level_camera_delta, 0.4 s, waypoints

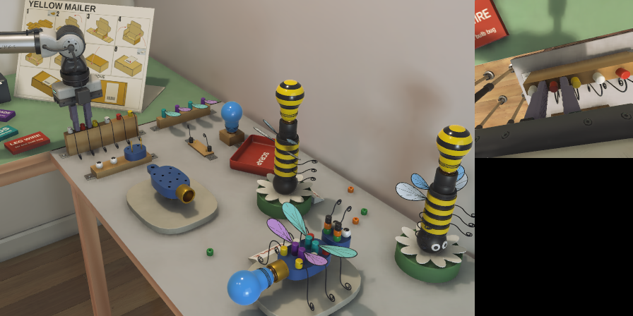R -399 658 1279, -2 100 4, 81 0 58, 21. Base. Camera 1493, 0 51 86, 100 0 0

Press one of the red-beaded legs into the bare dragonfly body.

R500499500500500500479 B500500500
